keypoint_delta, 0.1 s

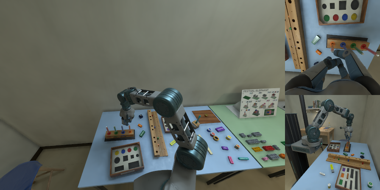R -108 625 460, 0 100 0, -82 0 58, 0, tips 0 19 149, 17 0 161, 0 28 165, -16 0 160. Base. Camera 1569, 0 61 79, 100 0 0

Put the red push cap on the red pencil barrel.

Rt500484508i503500467m500493463r497500466 B500500500
